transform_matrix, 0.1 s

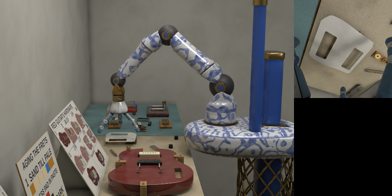R 538 -117 64, -1 0 -100, -1 100 0, 142, tips 0 -106 129, 92 54 131, -92 53 132. Base. Camera 387 1869 600, 1 -98 -19, -100 -1 -1
matrix: -1.000 -0.008 -0.008 0.538 -0.008 1.000 0.004 -0.117 0.008 0.004 -1.000 0.064; gripper: 0.142; thumb: 0.000 -0.106 0.129; index: 0.092 0.054 0.131; middle: -0.092 0.053 0.132
base: 0.000 0.000 0.000

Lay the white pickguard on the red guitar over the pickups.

matrix: -1.000 -0.008 -0.004 0.542 -0.008 1.000 0.000 -0.125 0.004 0.000 -1.000 0.057; middle: -0.093 0.054 0.131
